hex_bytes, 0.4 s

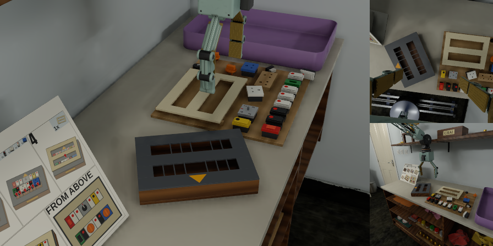R 81 547 1019, 0 100 0, 41 0 91, 176. Base. Camera 758, -1 56 83, 100 1 0

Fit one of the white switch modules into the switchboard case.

8008008008008008000008004FC7FB
